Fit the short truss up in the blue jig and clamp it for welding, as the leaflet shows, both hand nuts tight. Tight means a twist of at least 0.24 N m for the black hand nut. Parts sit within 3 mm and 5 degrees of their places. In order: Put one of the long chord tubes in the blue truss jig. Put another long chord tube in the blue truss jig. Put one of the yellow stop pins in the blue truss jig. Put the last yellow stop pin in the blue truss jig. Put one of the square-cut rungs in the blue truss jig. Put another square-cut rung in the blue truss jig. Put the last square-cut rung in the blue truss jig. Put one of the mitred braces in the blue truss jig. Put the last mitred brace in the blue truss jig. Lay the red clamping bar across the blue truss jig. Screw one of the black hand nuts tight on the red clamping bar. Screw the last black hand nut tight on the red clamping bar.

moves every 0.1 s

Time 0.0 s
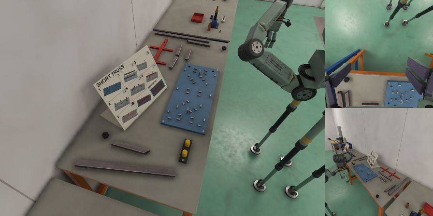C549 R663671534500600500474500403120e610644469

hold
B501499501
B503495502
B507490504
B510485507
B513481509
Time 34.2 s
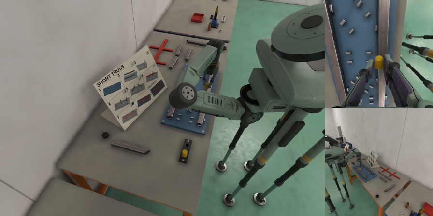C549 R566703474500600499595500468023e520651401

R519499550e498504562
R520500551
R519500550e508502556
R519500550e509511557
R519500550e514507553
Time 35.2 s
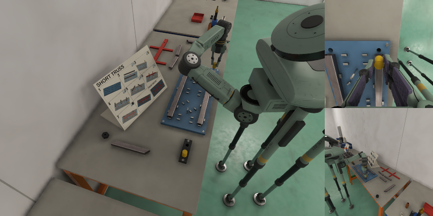C549 R588705528500600499595500468023e534654457

R502515509
R499511502
hold
hold
hold
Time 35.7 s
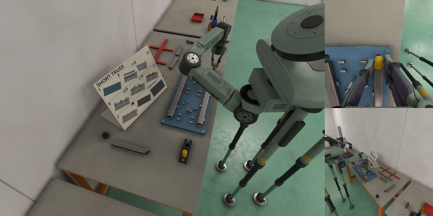C549 R589709530500600500595500468023e534656459

R499502500
R499505500
R499507500
R500506500
R500506499
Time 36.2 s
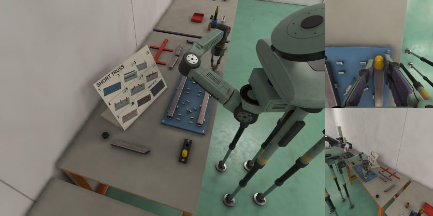C549 R589712530500600500595500468023e534657459

R500507499
R500508500
R500507500
R500504500
hold
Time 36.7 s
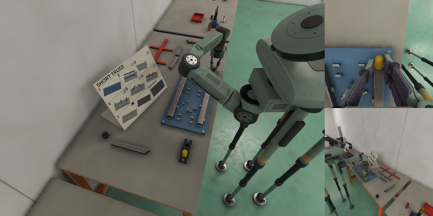C549 R589715530500600500595500468023e533659459

hold
R500500500500500500510
hold
hold
hold
hold
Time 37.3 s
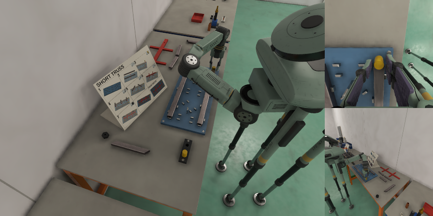C549 R589715530500600500595500468033e533659459

hold
R499486499
R498473494500500500511
R491474477
R484484460
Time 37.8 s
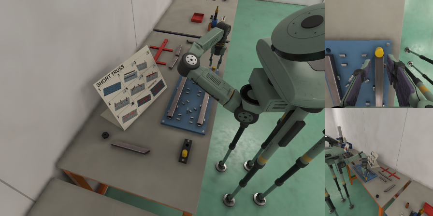C549 R586706523500600501595500468042e532655454

R480492450
R480497448e478503453
R481499448
R480500448
R480501448
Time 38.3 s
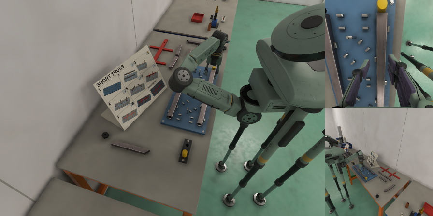C549 R575705495500600501595501468044e520655427

R480501448
R480501447
R480500447e495517442
R480500447e503510436
R480501448e512503433
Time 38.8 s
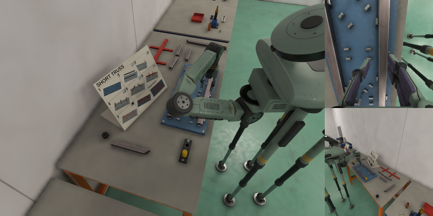C549 R564705467500600501595500468044e517662394

R480501448e520500429
R480501449e527501428
R479500447e537501427
R480500448e544502431
R480501448e555498434
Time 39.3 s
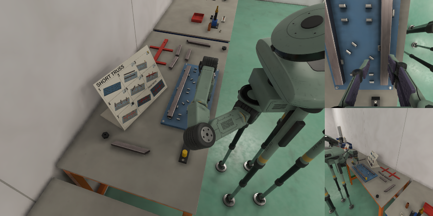C549 R553705438500600501595500468044e534663355

R480500447e559501441
R481500448e561502451
R480500449e567495458
R480500448e569492467
R480500448e564495475
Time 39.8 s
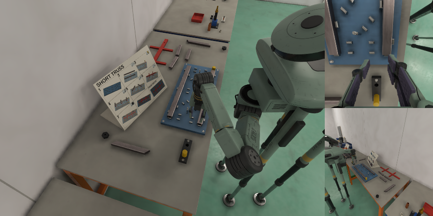C549 R542705410500600501595500468044e569663328

R479500447e556498483
R479500448e550496489
R479501447e542498493
R480501449e535495497
R480502450e528498498
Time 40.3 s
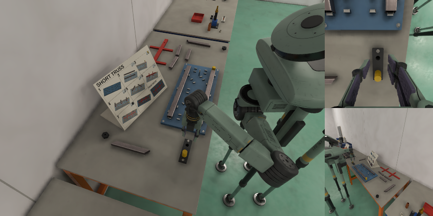C549 R531705382501600501595500468044e595662322

R483504455e517506498
R486508464e509509498
R489510475e508502499
R494506488e505496501
hold
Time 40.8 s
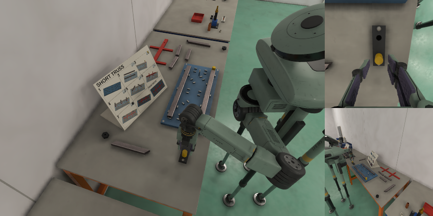C549 R526709368500600501595500468044e601664321

hold
hold
R500508500
R500516499
R500517499
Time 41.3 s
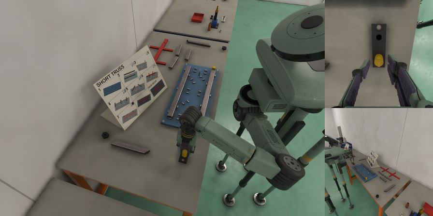C549 R526713368500600500595500468044e601665321

R500513500
R500507500
hold
hold
R500500500500500500470
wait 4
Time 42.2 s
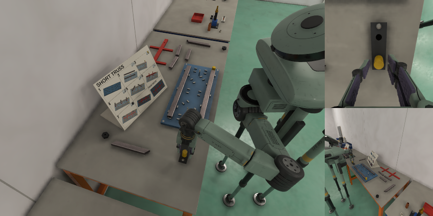C549 R526715368500600500595500468043e601667320

hold
hold
hold
hold
hold
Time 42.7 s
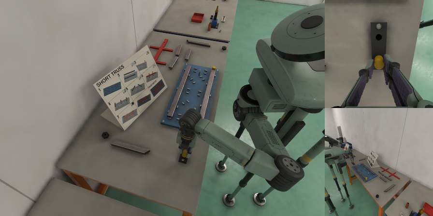C549 R526715368500600500595500468023e601667320

hold
hold
R500485500
R500472504
R500471520
R500478539
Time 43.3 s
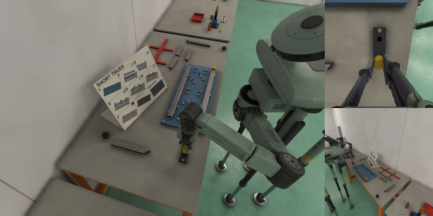C549 R526706372500600500595500469023e599662322

R500487550
R500494554e467477512
R500498556
R500499556e456489515
R501500555e449501516
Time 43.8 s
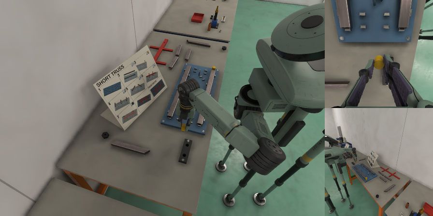C549 R526703401500600499595500468023e579651329

R502500554e444508519
R502500555e446502525
R502500557e444503531
R503500556e448500536
R504500556e449504541
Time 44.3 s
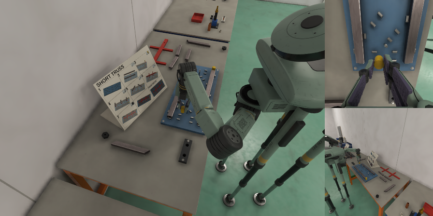C549 R527703428500600500595500468023e550652344

R505500556e455500545
R505500555e459502548
R505499555e463502550
R506500554e471497552
R508500556e473501555
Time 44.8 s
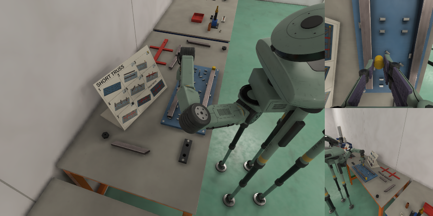C549 R530703458501600500595499468023e528652371

R508499556e475507557
R509500555e482503556
R509500553
R510499553
R511499554
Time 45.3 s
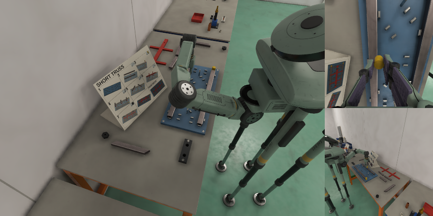C549 R535703488500600499595499468023e520651403

R511500554e500500554
R511499555e499513558
R511500554e503514556
R512501553e510507553
R513501553
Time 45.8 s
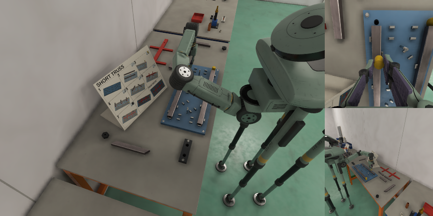C549 R542703521501600499595499468023e522655434

R513502552
R511505547
R509508539
R505512524
R501515509
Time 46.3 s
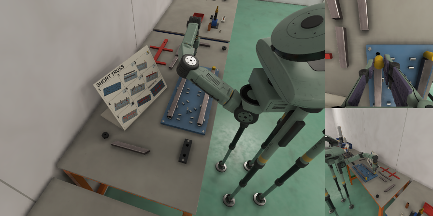C549 R549706542501600499595499468023e531658456

R498511501
hold
hold
hold
R499502500
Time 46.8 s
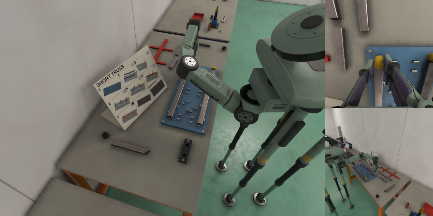C549 R548709543500600500595500468023e531659455

R500505500
R500506499
R499506499
R499506499
R500507500
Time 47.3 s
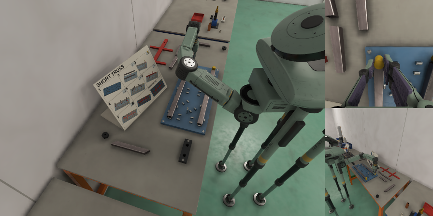C549 R548713543500600500595500468023e530661455

R500507500
R500507500
R500505500
hold
hold
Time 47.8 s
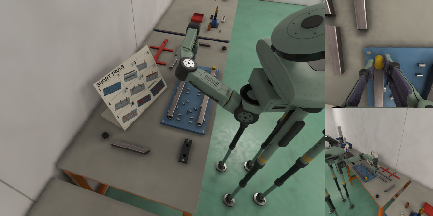C549 R548715543500600500595500468023e529662455

R500500500500500500510
hold
hold
hold
hold
hold
